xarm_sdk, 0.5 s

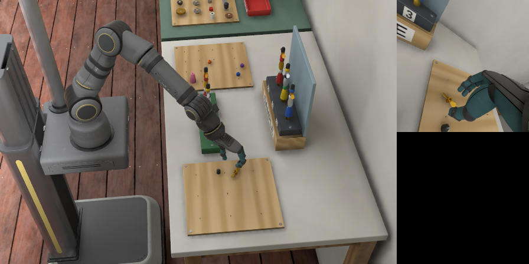R 509 -208 58, 0 1 -100, 82 -57 -1, 34, tips 13 16 105, 20 62 105, 6 62 105. Base. Camera 360 -1191 1286, 3 67 -74, 100 -8 -3
arm.set_servo_cartesian([509.1, -207.8, 57.7, -179.7, -0.2, 54.9])
arm.set_gripper_position(356)
arm.move_thumb(12.5, 15.9, 104.9)
arm.move_index(19.7, 62.3, 105.4)
arm.move_middle(5.6, 62.1, 105.0)
base.move(0.0, 0.0, 0.0)

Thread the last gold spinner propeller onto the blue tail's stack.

arm.set_servo_cartesian([517.6, -217.6, 40.4, -180.0, -0.1, 50.7])
arm.move_thumb(12.4, 16.0, 104.9)
arm.move_index(19.6, 62.3, 105.4)
arm.move_middle(5.6, 62.2, 105.0)
base.move(-0.1, -0.1, 0.0)
